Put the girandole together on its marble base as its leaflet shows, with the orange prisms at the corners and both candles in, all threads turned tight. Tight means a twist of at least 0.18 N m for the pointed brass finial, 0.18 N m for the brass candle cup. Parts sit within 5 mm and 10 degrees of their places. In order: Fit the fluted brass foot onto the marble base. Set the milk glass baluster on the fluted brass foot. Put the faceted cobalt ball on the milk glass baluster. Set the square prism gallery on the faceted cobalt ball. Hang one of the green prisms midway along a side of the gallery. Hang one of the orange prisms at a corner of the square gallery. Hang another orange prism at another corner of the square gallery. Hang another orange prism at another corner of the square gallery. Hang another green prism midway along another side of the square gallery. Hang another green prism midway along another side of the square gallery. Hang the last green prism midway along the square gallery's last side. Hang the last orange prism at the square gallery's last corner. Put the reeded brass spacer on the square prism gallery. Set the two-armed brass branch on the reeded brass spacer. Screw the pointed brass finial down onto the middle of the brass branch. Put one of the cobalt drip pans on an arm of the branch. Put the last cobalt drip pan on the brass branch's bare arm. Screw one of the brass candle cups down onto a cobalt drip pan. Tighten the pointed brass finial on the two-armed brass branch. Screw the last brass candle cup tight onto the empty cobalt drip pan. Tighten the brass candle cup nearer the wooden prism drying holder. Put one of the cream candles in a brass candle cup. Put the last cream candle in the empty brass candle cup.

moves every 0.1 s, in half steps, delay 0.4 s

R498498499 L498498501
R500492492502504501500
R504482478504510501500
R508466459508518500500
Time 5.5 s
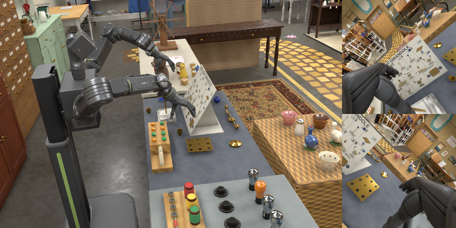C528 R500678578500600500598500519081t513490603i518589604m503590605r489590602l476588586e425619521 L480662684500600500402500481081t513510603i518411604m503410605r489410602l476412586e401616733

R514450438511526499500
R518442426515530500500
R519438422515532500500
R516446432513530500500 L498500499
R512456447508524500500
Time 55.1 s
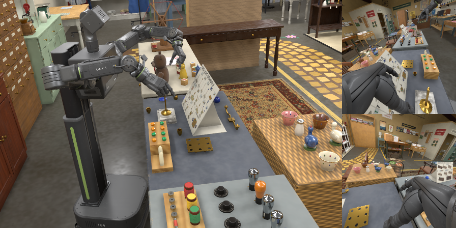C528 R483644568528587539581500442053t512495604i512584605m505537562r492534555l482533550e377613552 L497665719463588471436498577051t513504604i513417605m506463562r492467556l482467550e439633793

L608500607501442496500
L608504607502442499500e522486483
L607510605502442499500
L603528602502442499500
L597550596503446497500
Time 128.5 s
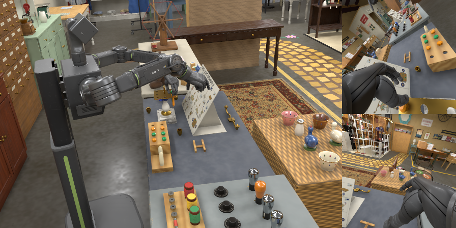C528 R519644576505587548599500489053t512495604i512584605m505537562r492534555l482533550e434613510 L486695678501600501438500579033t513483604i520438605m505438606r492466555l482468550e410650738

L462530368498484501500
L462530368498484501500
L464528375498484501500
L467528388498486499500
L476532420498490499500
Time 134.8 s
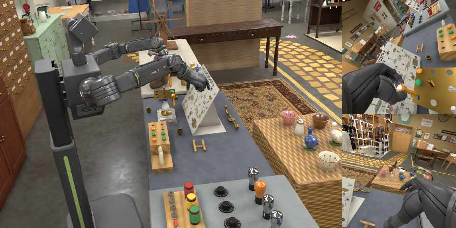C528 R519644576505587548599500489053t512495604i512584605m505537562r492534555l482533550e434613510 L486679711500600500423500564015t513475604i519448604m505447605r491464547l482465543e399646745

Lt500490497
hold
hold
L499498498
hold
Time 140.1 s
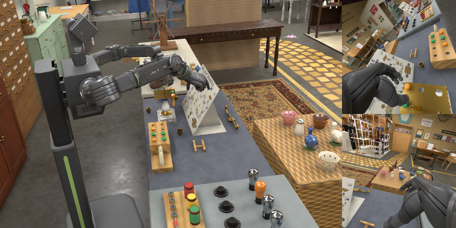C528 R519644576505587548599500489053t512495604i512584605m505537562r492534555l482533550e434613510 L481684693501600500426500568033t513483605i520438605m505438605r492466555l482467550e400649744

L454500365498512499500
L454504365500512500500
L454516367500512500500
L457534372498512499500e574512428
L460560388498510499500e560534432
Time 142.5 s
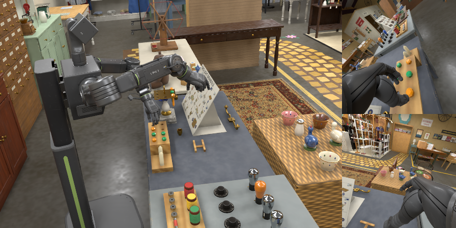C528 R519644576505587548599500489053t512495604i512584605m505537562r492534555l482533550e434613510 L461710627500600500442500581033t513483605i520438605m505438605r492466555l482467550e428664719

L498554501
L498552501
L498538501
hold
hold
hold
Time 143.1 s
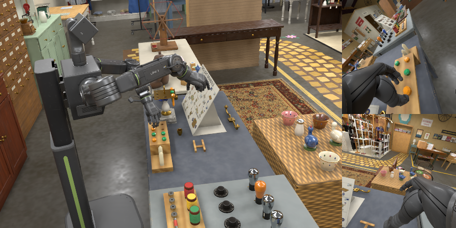C528 R519644576505587548599500489053t512495604i512584605m505537562r492534555l482533550e434613510 L461715627500600500442500581033t513483605i520438605m505438605r492466555l482467550e427666719

hold
hold
Lt500494500i500505500m500505500
hold
Lt500494500i500505500m500505500
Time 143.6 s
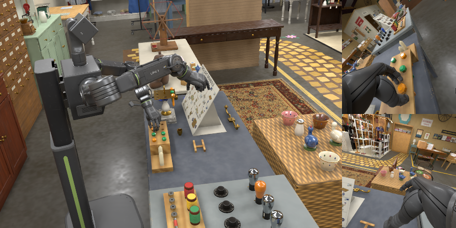C528 R519644576505587548599500489053t512495604i512584605m505537562r492534555l482533550e434613510 L461720627500600500442500581033t513483605i520438605m505438605r492466555l482467550e427669718

Lt500495500i500505500m500505500
Lt500495500i500505500m500505500
Lt500495500i500505500m500505500
Lt500497499i499501499m500501499
Lt501491497i499503499m500503498r500500499l500500499
Lt501486495i498506498m500506497r500500497l500500498
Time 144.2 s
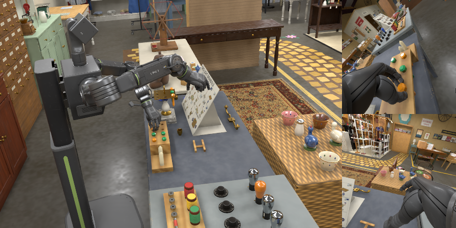C528 R519644576505587548599500489053t512495604i512584605m505537562r492534555l482533550e434613510 L461720627500600500442500581019t513476605i520445605m505444605r492466555l482467550e427669718

Lt501484495i499508498l501500498
L498488501t501486495m499507497l501500498
L498468501r500500498l501500498
L498442501r500500498
L498418501t501487496r500500498l500500498
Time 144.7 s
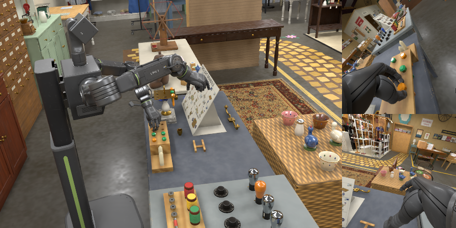C528 R519644576505587548599500489053t512495604i512584605m505537562r492534555l482533550e434613510 L461720627500600500442500581016t513474604i520446605m506445605r492466553l482467549e427669718

L498402501e517438505
L498392506r500500498l500500498
L499396525
L502408557
L505426589r500499498l500499499
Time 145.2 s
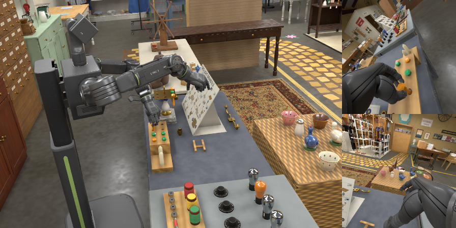C528 R519644576505587548599500489053t512495604i512584605m505537562r492534555l482533550e434613510 L461711627500600500442500581015t513473604i521446605m504446605r492466551l482467546e428666719

L506440612
L507450625
L509454630
L509456632
L508456634t500487496r500499499l500499499
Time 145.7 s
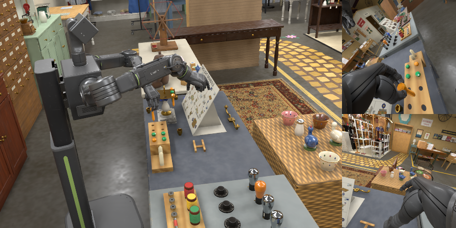C528 R519644576505587548599500489053t512495604i512584605m505537562r492534555l482533550e434613510 L462692636500600500442500581015t513473604i521446605m504446605r492466548l482466544e426653725

L508456634e414474550
L508456634
L509460630
L508468621
L507486596
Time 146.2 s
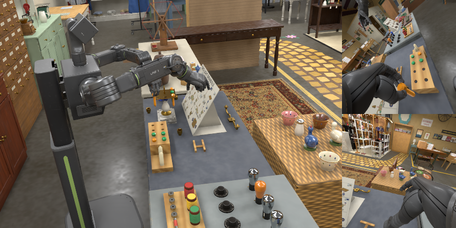C528 R519644576505587548599500489053t512495604i512584605m505537562r492534555l482533550e434614510 L463684659500600499442501581015t513473604i520447605m504446605r492465547l482466543e409648740

L502508563
L500520534502500501500
L500518515
hold
hold
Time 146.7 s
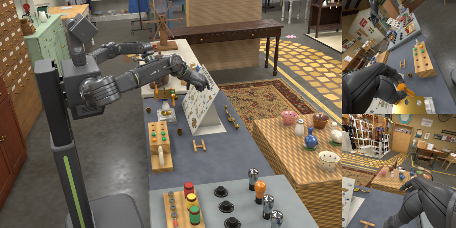C528 R519644576505587548599500489053t512495604i512584605m505537562r492534555l482533550e434614510 L465677684500600499442501581015t512473604i520447605m504446605r492464547l482465543e394645746

hold
hold
L496510501497500503500i498508497m501507498r499499500
L496522501494500507500
L495534503
L498540501
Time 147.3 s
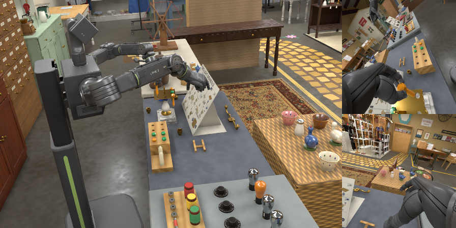C528 R519644576505587548599500489053t512495604i512584605m505537562r492534555l482533550e434614510 L466680687500600500442500581015t512473604i520447605m504446605r492464547l482465543e392647747

L498548501498500501500
L498554501
L498564501
L498568501
L498560499e501514498
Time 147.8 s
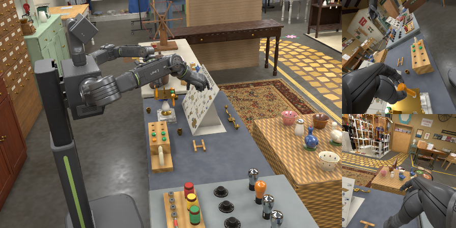C528 R519644576505587548599500489053t512495604i512584605m505537562r492534555l482533550e434614510 L465685688497600497442500581015t512474604i520447605m505446605r491464547l482465543e392649747

L496546499e501510498
L496528499
hold
hold
Lt502486496
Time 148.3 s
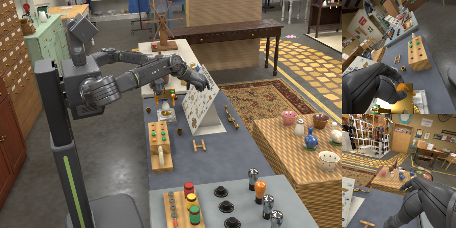C528 R519644576505587548599500489053t512495604i512584605m505537562r492534555l482533550e434614510 L465698688497600497442501582015t512474604i520447605m505446605r491464547l482465543e391653747

hold
hold
Lt501493498i499504499m500504499
Lt499500500i500500501m500500501
Lt500501500i500499500m500499500
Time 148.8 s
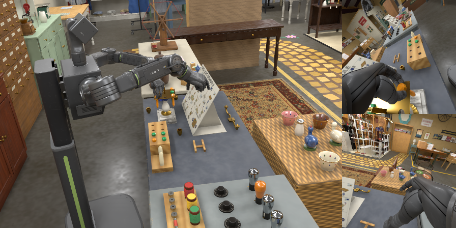C528 R519644576505587548599500489053t512495604i512584605m505537562r492534555l482533550e434613510 L465700687497600497442501582015t512474604i520447605m505446605r491464547l482465543e391654747

Lt500501500i500499500m500498500
Lt500502499i500498499m500498499
Lt500502500i500497500m500497500
Lt500507500i500492500m500493500r500501503l500501503
Li500494500m500495500
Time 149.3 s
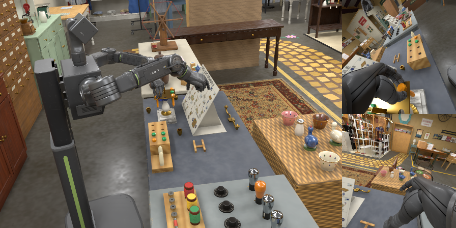C528 R519644576505587548599500489053t512495604i512584605m505537562r492534555l482533550e434613510 L465700687497600497442501582018t512476605i520446605m505445606r491464547l482465543e391654747

Lr500502506l501502505
Lr500500503l500500503
Lt501501500r500499503
Lr500500502l500500501
L498488499r500500502
L498468499
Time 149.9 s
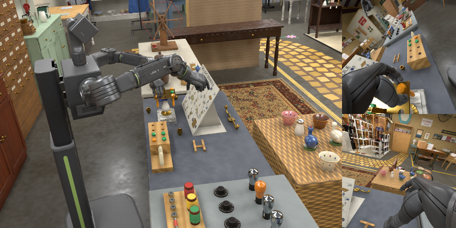C528 R519644576505587548599500489053t512495604i512584605m505537562r492534555l482533550e434613510 L465700687497600497442501582032t512483604i520438605m505438605r491465550l482466546e391654747

L501458482500498500500r500501501l501500501
L505462449500494500500
L509480413501490498500
L511498386501488498500r500500501
L513514370501488498500l500501501
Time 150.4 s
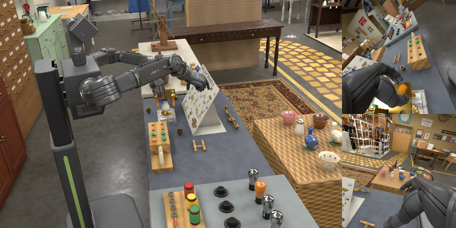C528 R519644576505587548599500489053t512495604i512584605m505537562r492534555l482533550e434613510 L465698687497600497442501581033t513483604i520438605m505438605r491465554l482467549e391653747

L513520364501488498500e594512451
L514524362501486496500
L512524362501486496500
L512524362501486496500
L514524362501486498500
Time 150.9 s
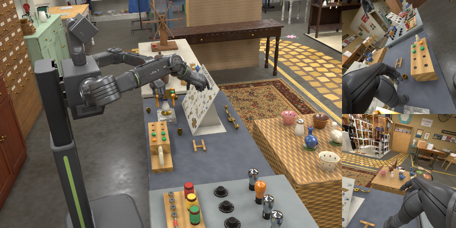C528 R519644576505587548599500489053t512495604i512584605m505537562r492534555l482533550e434613510 L468696669497600498437500577033t513483604i520438605m505438605r491466556l482467550e401653743

L514524362501486498500
L514526362501486496500
L512526368501486496500
L512524376501486496500e563522387
L507526400501488498500
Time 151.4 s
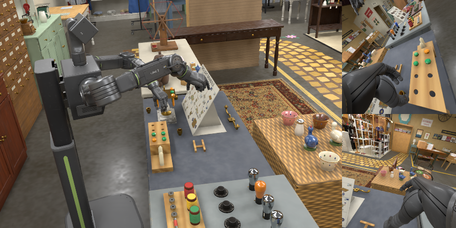C528 R519644576505587548599500489053t512495604i512584605m505537562r492534555l482533550e434613510 L471701642498600499430500571033t513483604i520438605m505438605r491466556l482468550e421657729

L505532435
L501532467501496498500
L500524487
hold
hold
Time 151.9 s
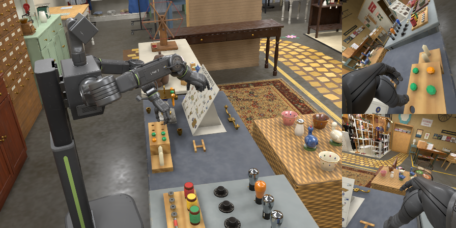C528 R519644576505587548599500489053t512495604i512584605m505537562r492534555l482533550e434613510 L474706617499600500424499564033t513483604i520438605m505438605r491466556l482468550e436663707

hold
hold
hold
L495520503
L496540501
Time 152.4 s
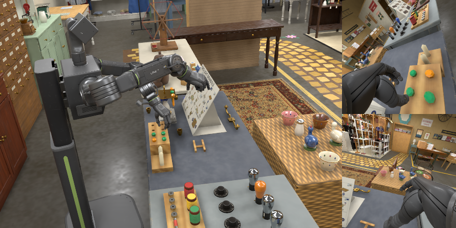C528 R519644576505587548599500489053t512495604i512584605m505537562r492534555l482533550e434613510 L475710614500600500423500564033t513483604i520438605m505438605r491466556l482468550e437665703

L496552501
L496552501
L496536501
hold
hold
hold
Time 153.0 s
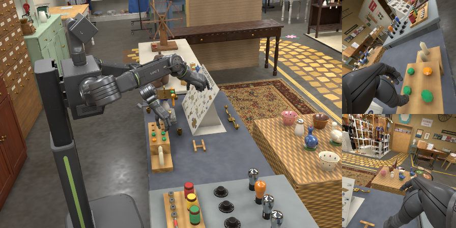C528 R519644576505587548599500489053t512495604i512584605m505537562r492534555l482533550e434613510 L475715614500600500423500564033t513483604i520438605m505438605r491466556l482468550e436668702

hold
hold
Lt500495500i500504500m500505500
hold
Li500504500m500505500
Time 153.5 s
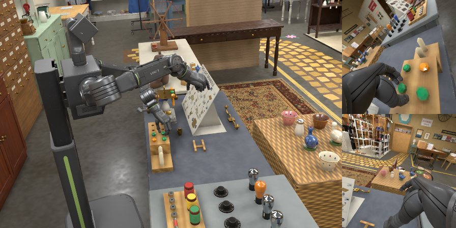C528 R519644576505587548599500489053t512495604i512584605m505537562r492534555l482533550e434613510 L474719614500600500423500564033t513483604i520438605m505438605r491466556l482468550e435671702

Lt500496500i500504500m500505500
Lt500496500i500504500m500505500
Li500504500m500505500
Lt500501500i500504500m500501500
Li500504500
Li499504500m500499499
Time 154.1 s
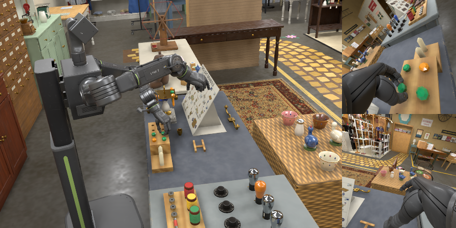C528 R519644576505587548599500489053t512495604i512584605m505537562r492534555l482533550e434613510 L474720614500600500423500564021t513478604i520444605m505445605r491466556l482468550e435671702

Lt500499500i499501500m500501500
Lt500493498i499501499m500503499r500500499l500500499
Lt500490498i499503499m500505499r500500497l501500498
L499488502t500493499i500503499m500504499
L498468501t501493499i500504499m500505498l501499498
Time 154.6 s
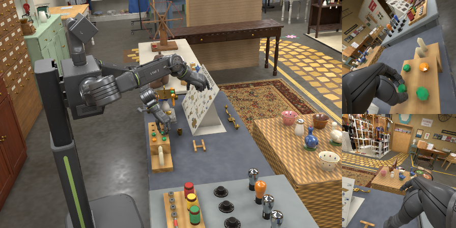C528 R519644576505587548599500489053t512495604i512584605m505537562r492534555l482533550e434613510 L474719614500600500423500564019t513479605i520449605m505446605r491466556l482468550e435671702

L498442501t501492498r500500498l501500498
L498416501t501490498i499504499m499506498r500500498e515452505
L499398504t501489497i499505499m499506498r500500498l500500498e517442505
L498390506t501489497r500500498l500500498e517434507
L498396527t501489497m500507497r500500498
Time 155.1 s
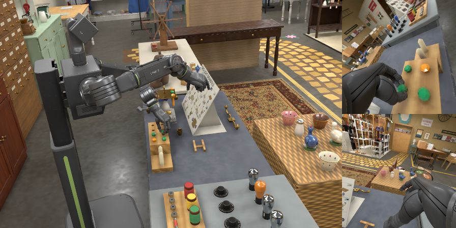C528 R519644576505587548599500489053t512495604i512584605m505537562r492534555l482533550e434613510 L474718614500600500423500564016t513477604i520449605m506447605r491466553l482467548e435670702

L500412563t501487496i499506498r500500498l500499498
L501430596t501486496i499507498m500508497r500499498
L502446620t501485496
L502456632r500499498l500499499
L503460637
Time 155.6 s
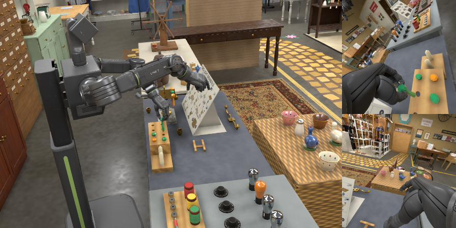C528 R519644576505587548599500489053t512495604i512584605m505537562r492534555l482533550e434613510 L475698616500600500423500564015t513476604i520449605m505448605r492466550l482467545e438660704

L503464638
L503464637e420474587
L503464638
L503464638
L503462638
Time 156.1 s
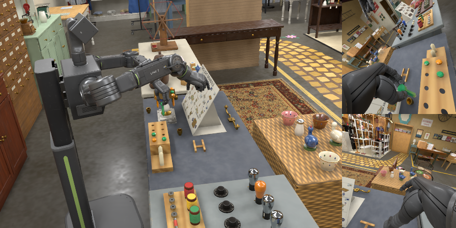C528 R519644576505587548599500489053t512495604i512584605m505537562r492534555l482533550e434613510 L475687640500600500423500564015t513476605i520450605m505448605r492465547l482465543e429654722

L503462638
L502466632
L503472624
L502488599
L500512565
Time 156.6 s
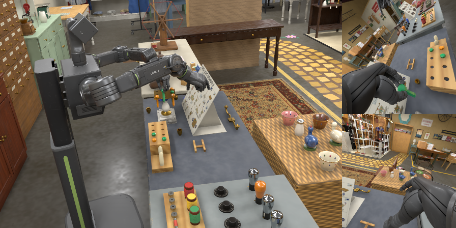C528 R519644576505587548599500489053t512495604i512584605m505537562r492534555l482533550e434613510 L476680667500600500423500564015t513476605i520450605m505448605r492465547l482465543e412649737

L498522535
hold
L498510506
hold
hold
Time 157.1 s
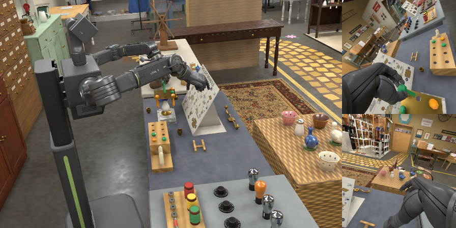C528 R519644576505587548599500489053t512495604i512584605m505537562r492534555l482533550e434613510 L477678687500600500423500564015t513476605i520450605m505448605r492465547l482465543e400648744

hold
L497510497498500499500
L495522494496500499500
L495534494
L497540497
L496548499e496512501
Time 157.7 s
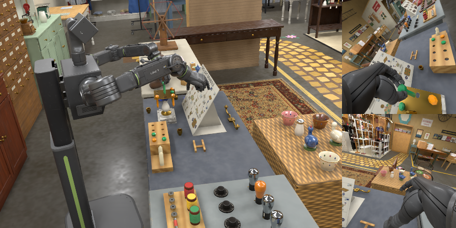C528 R519644576505587548599500489053t512495604i512584605m505537562r492534555l482533550e434613510 L477680688500600500423500564015t513476605i520450605m505448605r492465547l482465543e399650744

L498556501
L498564501
L498564501
L498556499
L496544499
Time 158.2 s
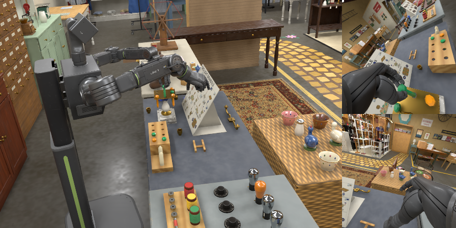C528 R519644576505587548599500489053t512495604i512584605m505537562r492534555l482533550e434613510 L477686688500600498423501564015t513476605i520450605m505448605r492465547l482465543e398652744

L496526499
L496514501
L498504501
hold
hold
